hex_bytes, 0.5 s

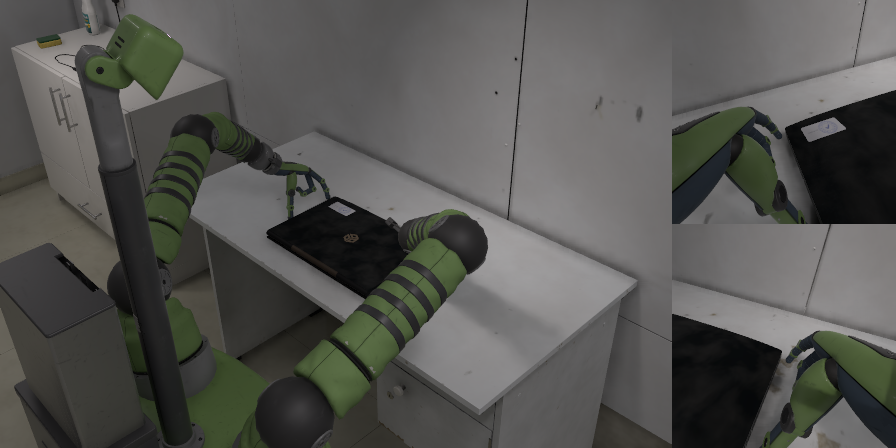R 158 1134 1546, -19 93 31, 73 -8 68, 85, tips 15 -27 141, 15 111 144, 6 33 81. L -130 1134 1866, 29 93 -22, -75 7 -66, 85, tips 15 28 141, 15 -111 144, 6 -34 81. Camera 1158, -3 54 84, 100 5 0

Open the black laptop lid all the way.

8E380C85B8008008014898008008008008008008008008008B581983D800800801482800800800800800800800800800
